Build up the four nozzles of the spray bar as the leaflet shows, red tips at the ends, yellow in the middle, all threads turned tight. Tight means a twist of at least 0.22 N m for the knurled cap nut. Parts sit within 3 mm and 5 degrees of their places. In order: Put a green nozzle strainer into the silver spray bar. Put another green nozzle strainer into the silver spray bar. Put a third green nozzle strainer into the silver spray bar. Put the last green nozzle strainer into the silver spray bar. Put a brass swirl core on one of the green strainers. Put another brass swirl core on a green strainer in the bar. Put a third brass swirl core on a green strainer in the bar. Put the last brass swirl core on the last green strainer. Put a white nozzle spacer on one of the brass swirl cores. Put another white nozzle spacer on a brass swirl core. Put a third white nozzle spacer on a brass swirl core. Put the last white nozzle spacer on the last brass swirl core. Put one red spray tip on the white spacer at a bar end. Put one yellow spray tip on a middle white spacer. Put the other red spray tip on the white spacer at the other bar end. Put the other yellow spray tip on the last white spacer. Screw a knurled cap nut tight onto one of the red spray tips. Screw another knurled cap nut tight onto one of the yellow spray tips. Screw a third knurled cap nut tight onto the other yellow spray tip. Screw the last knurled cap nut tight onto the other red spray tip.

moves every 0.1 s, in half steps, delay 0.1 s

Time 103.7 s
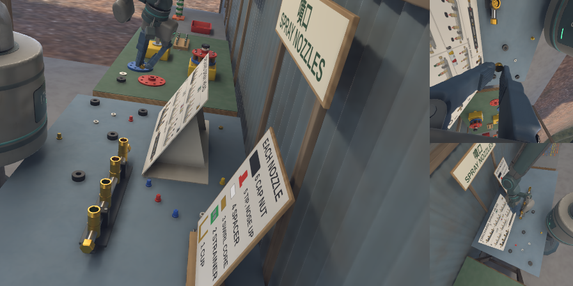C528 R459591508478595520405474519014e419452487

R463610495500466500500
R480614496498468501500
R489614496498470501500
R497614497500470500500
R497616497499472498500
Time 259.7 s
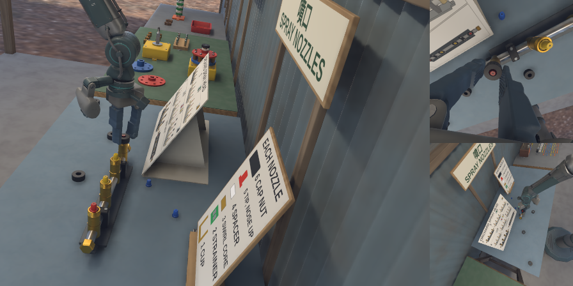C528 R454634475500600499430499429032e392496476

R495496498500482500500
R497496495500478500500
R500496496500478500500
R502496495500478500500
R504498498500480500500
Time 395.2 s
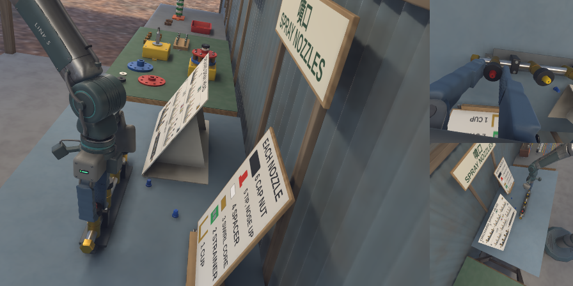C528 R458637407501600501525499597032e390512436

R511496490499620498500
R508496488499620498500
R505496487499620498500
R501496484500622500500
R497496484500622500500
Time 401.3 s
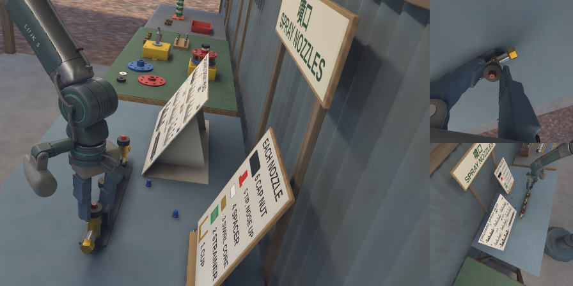C528 R455637400499600499432499427032e388511433

R494498507501548497500
R492496510502578499500
R492496515502602499500
R495498518502614499500
R498496519502616499500
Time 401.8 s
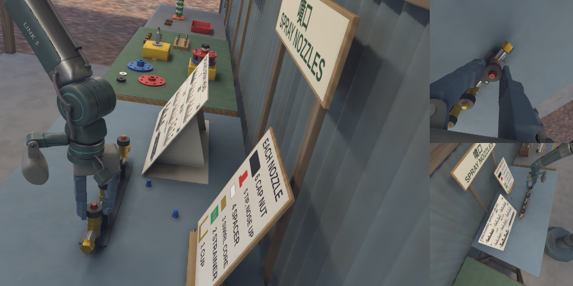C528 R454637401499600499405499469032e388510434

R502496519502616499500
R504498518501616497500
R508498516501618497500
R511496515502618499500
R514496511501616497500
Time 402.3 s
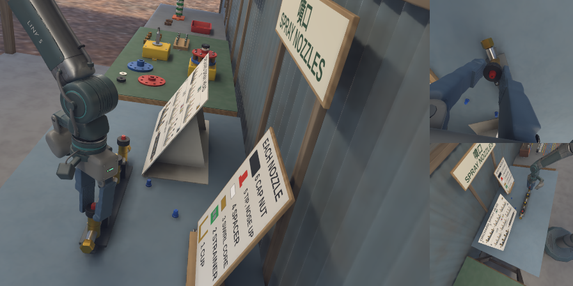C528 R454637405499600500424499565032e389509435

R515496508501616497500
R515498504499616498500
R516496501499616498500
R516496497501616497500
R515496493499618498500
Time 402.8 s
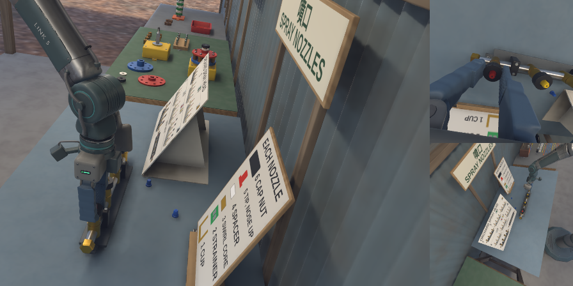C528 R458637407500600501517499599032e390511436

R514496491499618498500
R510496489499616498500
R507496486499616498500
R504496485499616498500
R501496484499618498500
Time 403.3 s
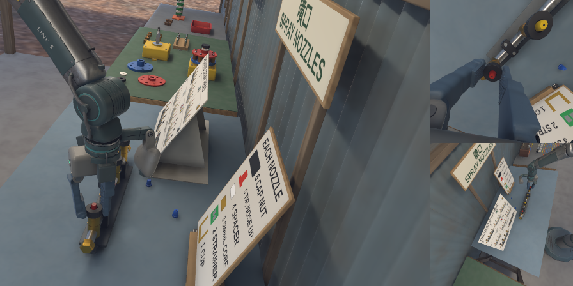C528 R461637404502600500593498537032e390514436

R497496484499618498500
R493496485499618498500
R490496487500618500500
R488496488500618500500
R484496490500618500500
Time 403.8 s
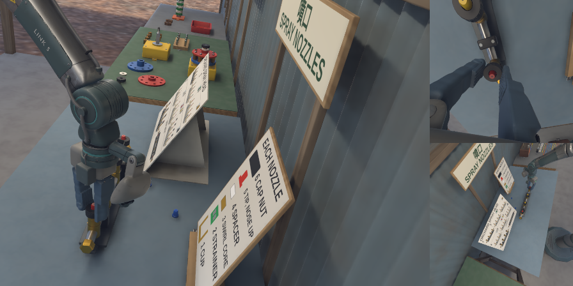C528 R461637400502600499579498439032e390515434

R481496493500618500500
R482494499500616500500
R487494501500596500500
R488494503500572500500
R493494503500540500500
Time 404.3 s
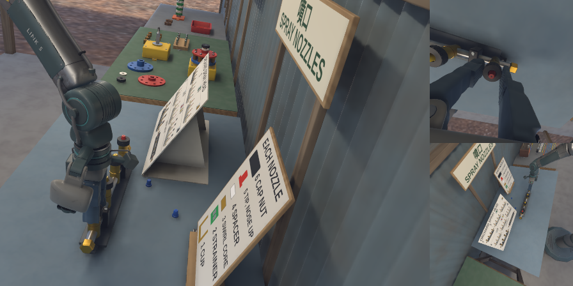C528 R457638399501600499495499400033e389514433

R496492502500516500500
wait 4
R496490502
hold
R496488502
hold
hold
R496488502500500500512
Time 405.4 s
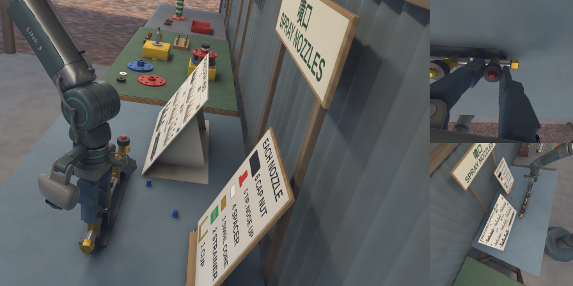C528 R457638399500600499478499402032e389513433

hold
hold
hold
R496502502500496500500
R499502498500486500500
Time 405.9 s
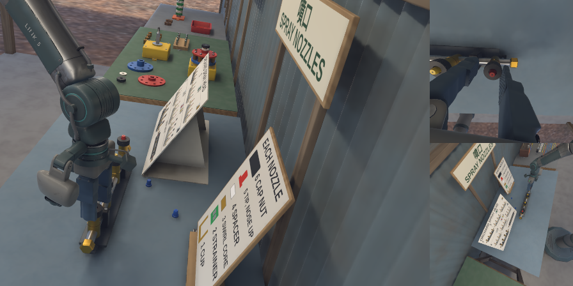C528 R457636399500600498478499402044e388512433

R502500495500464500500
R505496497500434500500
R512496501500410500500
R514496507500400500500
R513498509499398498500
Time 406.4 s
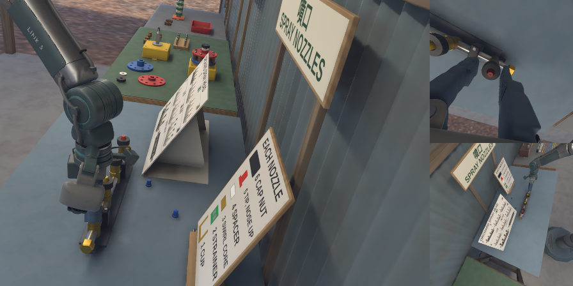C528 R459636398501600499529499404044e389514433

R510498511499400498500
R509496514500400500500
R508496516500398500500
R503496516499408498500
R496496511499436498500
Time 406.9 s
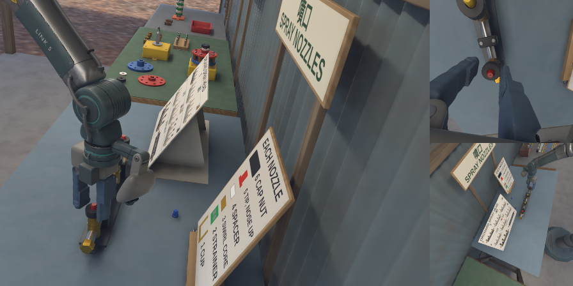C528 R462637401502600499593498462044e390516434

R493496508500464500476
R494498505500484500500
hold
hold
hold
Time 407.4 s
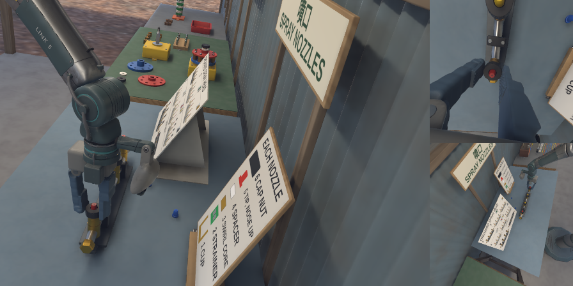C528 R462637402502600499599498486033e390514435

R496496502
R496496500500510500500
R497496497501530502500
R495496494500558500500
R492496488500588500500
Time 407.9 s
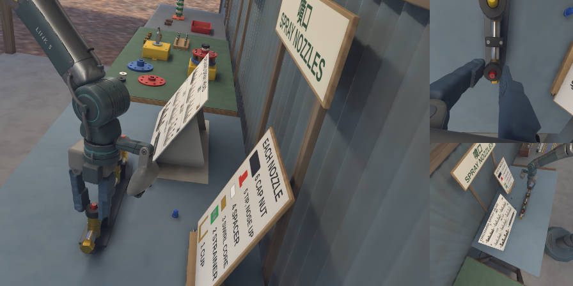C528 R461637402502600499596498473032e390515435

R486496484500610500500
R483498488500620500500
R484498494499618498500
R483498497500620500500
R482498499500610500500
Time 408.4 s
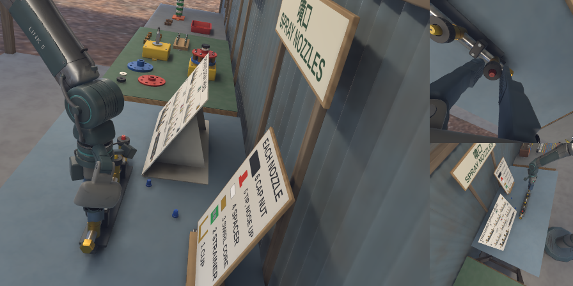C528 R459636399502600499534498406033e389514433

R485498500500588500500
R490498502500562500500
R495498503500532500500
hold
R498498501500502500500
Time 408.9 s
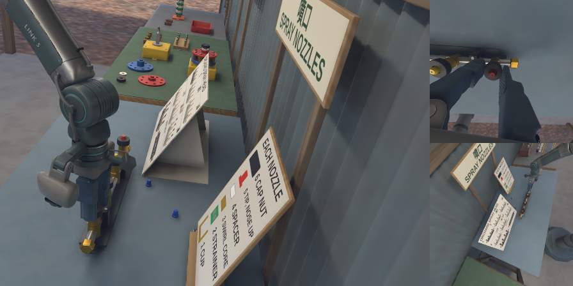C528 R457636399501600499478499402032e388512433

hold
hold
R496498502500502500512
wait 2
R498498501500500500500
hold
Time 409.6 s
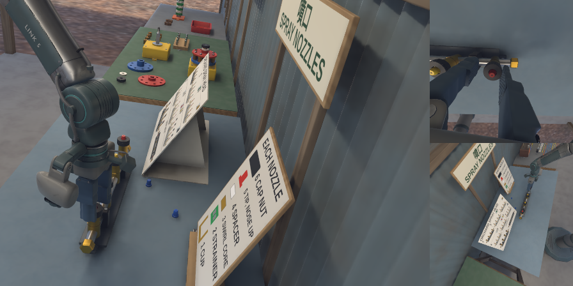C528 R456637399501600499477499403044e388512433

hold
R498496501500496500500
R499496498500484500500
R502496495500464500500
R507496497500434500500
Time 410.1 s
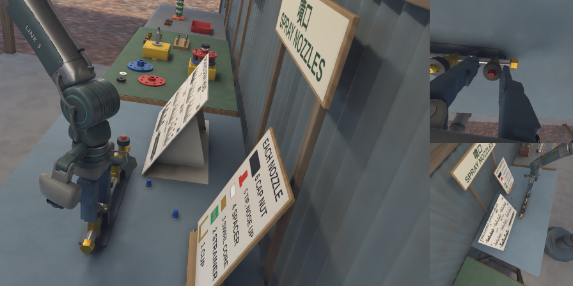C528 R457637398500600499485499401044e389513433

R512496501500412500500
R514496507499400498500
R513496509499398498500
R510498511499398498500
R509498514500400500500
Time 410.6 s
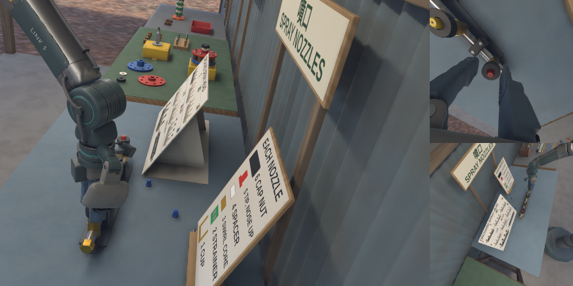C528 R460636399501600499560498420044e389515433

R507496515500400500500
R503496516500410500500
R497496512499434498500
R494496507499462498476
R495496503500484500500
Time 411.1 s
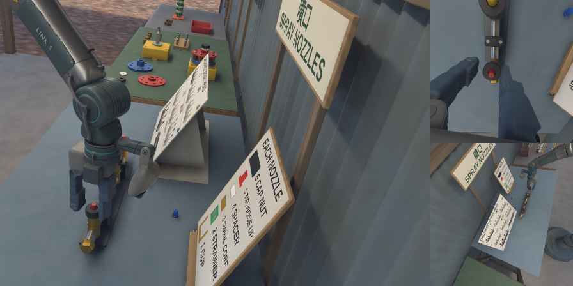C528 R462636402502600499598498482044e390515435

R495498503
hold
R496498502500510500500
R497498497500530500500
R495498494500558500500
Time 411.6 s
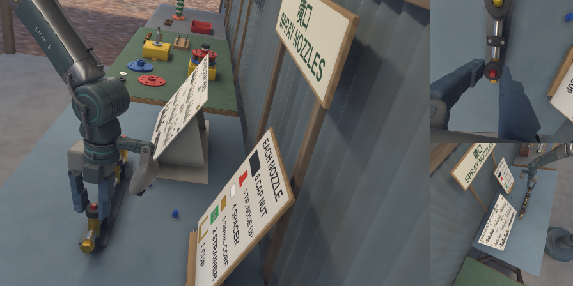C528 R461636402502600499598498481032e390514435

R492498488500588500500
R487498486500610500500
R484498490500618500500
R484498494499618498500
R483498497500620500500
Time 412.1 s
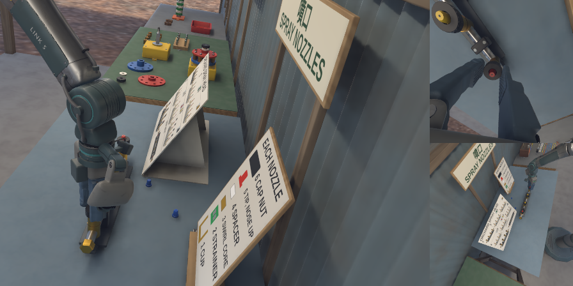C528 R460636399502600499553498415034e389514433

R482498499500612500500
R485498500500590500500
R488498503500562500500
R495498503500532500500
hold
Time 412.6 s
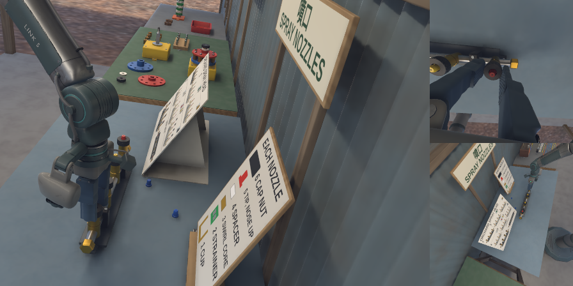C528 R457636399501600499479499402032e388512433

hold
R498498501500500500512
hold
hold
hold
hold
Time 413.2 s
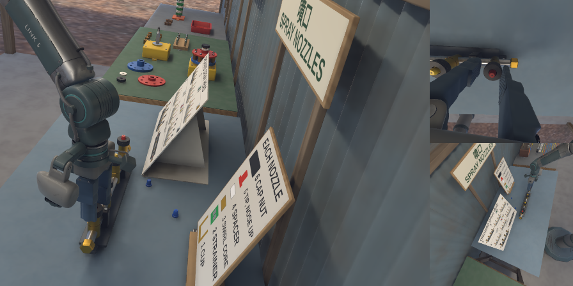C528 R457637399501600498478499403044e389512433

hold
R496496502
hold
R496500502
hold
R497500503
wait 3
R498498501500496500500
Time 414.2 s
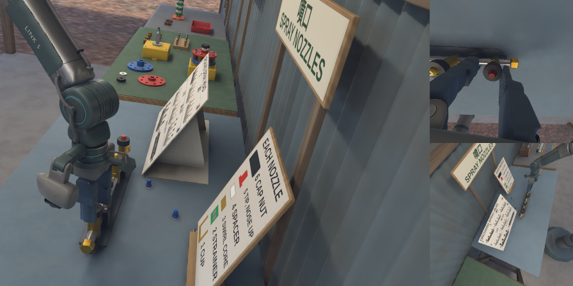C528 R457637399501600499478499403044e389512433

R499498498500478500500
R503498497500458500500
R506496499500450500500
R503496503500456500471
R501496506500472500500
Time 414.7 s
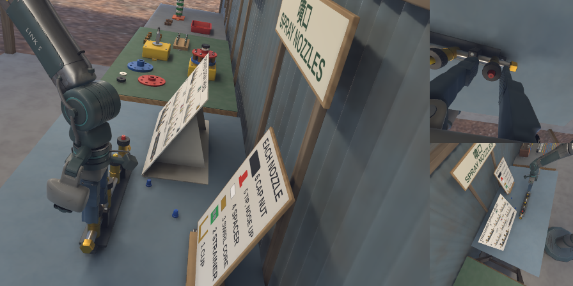C528 R457637398501600499501499400044e389514433

hold
hold
hold
hold
R499496503499504498500
R496496502499518498500
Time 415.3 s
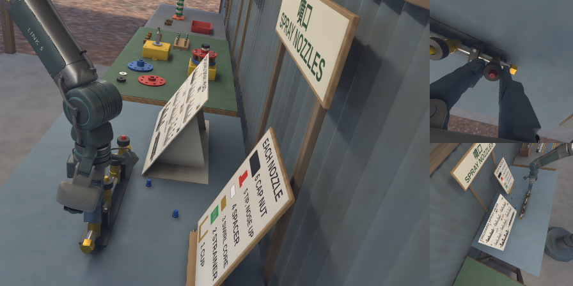C528 R458637399501600499514499401032e389514433

R494496501500534500500
R490496502500544500500
R490496502500542500500
R493496503500528500500
hold
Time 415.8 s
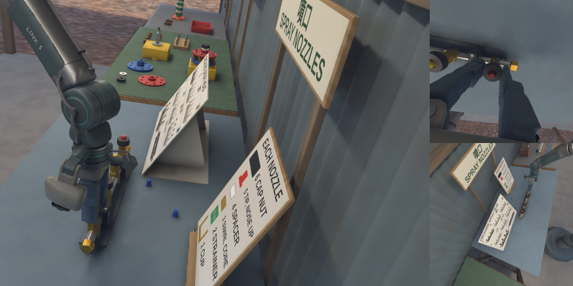C528 R457637399501600498489498401032e389513433

hold
hold
R496496502502500499512
hold
hold
hold
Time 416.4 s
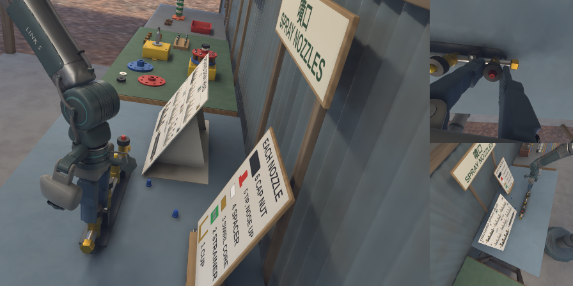C528 R457638399501600498484499401038e389513433

R499496503
hold
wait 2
R497480499
R497460497
R497430497
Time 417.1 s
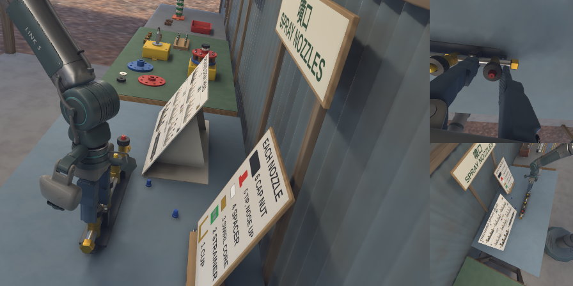C528 R457637399500600499484499401044e389513433

R496416500
R496404502
R495408504
R498424505
R498446505
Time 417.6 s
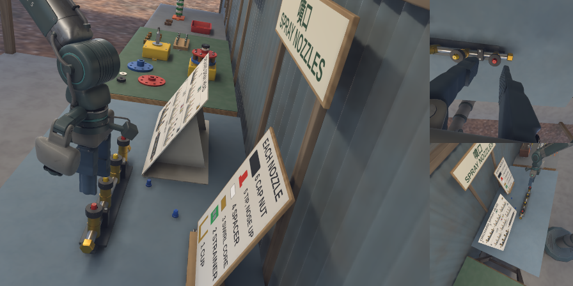C528 R456617398501600499484499401044e384498435

R498472505
hold
hold
hold
hold
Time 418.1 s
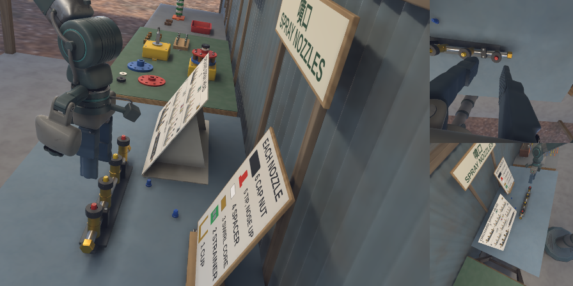C528 R457610399501600499484499401044e383495436

hold
hold
hold
hold
hold
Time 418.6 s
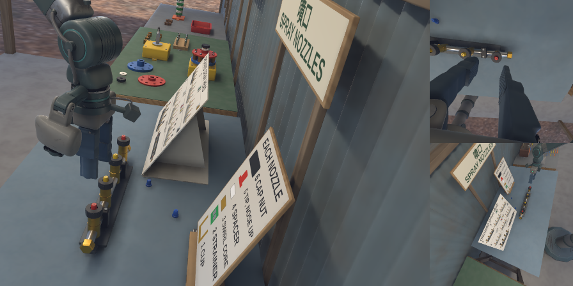C528 R457610399501600499484499401044e383495436

hold
hold
hold
hold
hold
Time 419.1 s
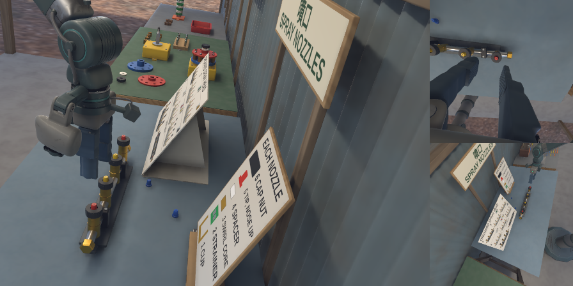C528 R457610399501600499484499401044e383495436

done
